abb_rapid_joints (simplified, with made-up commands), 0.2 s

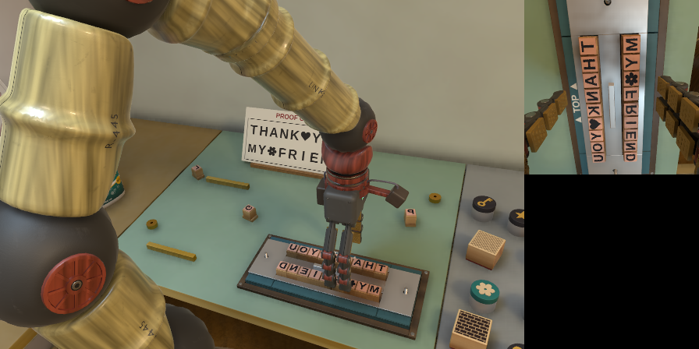R joints 37 -13 35 117 0 42 -108, 331 -228 70, 0 0 -100, -95 33 0, 106. Torso joints 135. Base. Camera -248 -199 675, 81 14 -57, 10 -99 -11
MoveAbsJ [37.4,-13.3,34.6,116.7,0.1,41.9,-108.4], v10, fine, tool0;
g_MoveTo 105.8;
Set_torso [135.0];
Set_base [0.0,0.0,0.0];

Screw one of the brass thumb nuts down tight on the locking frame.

MoveAbsJ [34.3,-14.0,34.6,117.5,0.1,41.9,-109.2], v80, fine, tool0;
g_MoveTo 65.8;
Set_base [0.2,0.1,0.0];
